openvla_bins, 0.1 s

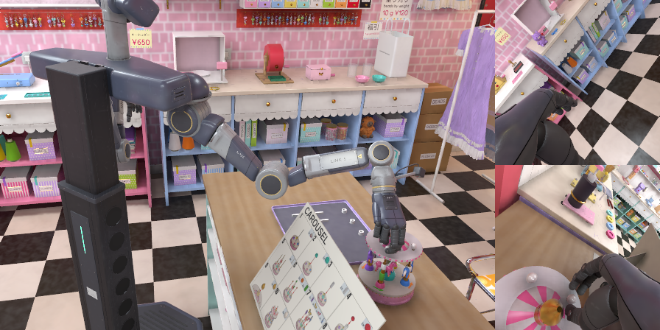R 371 209 1137, -3 90 44, 7 44 -89, 21, tips 15 29 124, 24 65 125, 6 65 125, -10 40 66, -21 39 60. L -483 -215 1846, -3 90 44, -16 43 -89, 96, tips 15 12 123, 21 -106 124, 4 -106 125, -13 -107 122, -28 -104 102. Base. Camera 858, 3 -90 -44

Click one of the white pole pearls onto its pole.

128 129 129 128 128 128 55 128 128 128 128 128 128 128 128 128 128 128 128 128 128 128 128 128 128 128 128 128 255 128 128 128 128 128 128 128 128 128 128 128 128 128 128 128 128 128 128
